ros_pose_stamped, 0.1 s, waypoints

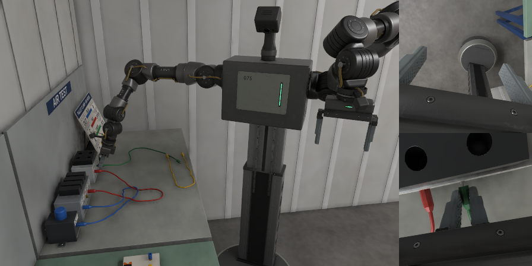R 287 -768 959, 20 -33 -92, -85 -52 0, 13. L 554 306 1372, 0 0 -100, 0 -100 0, 110. Base. Camera 1400 246 1710, -85 -36 -38, -38 92 0
right_pose: {position: {x: 0.2865, y: -0.7676, z: 0.9588}, orientation: {x: 0.855, y: -0.481, z: 0.169, w: 0.096}}
right_gripper: {position: 0.0133}
left_pose: {position: {x: 0.5539, y: 0.3056, z: 1.3719}, orientation: {x: 1.000, y: 0.000, z: 0.000, w: 0.001}}
left_gripper: {position: 0.1100}
base: {forward: 0.0000, left: 0.0000, turn_left: 0.000}

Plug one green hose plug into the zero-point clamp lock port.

right_pose: {position: {x: 0.2958, y: -0.7820, z: 0.9590}, orientation: {x: 0.856, y: -0.482, z: 0.164, w: 0.093}}
right_gripper: {position: 0.0002}
left_pose: {position: {x: 0.5548, y: 0.3048, z: 1.3719}, orientation: {x: 1.000, y: 0.000, z: 0.000, w: 0.000}}
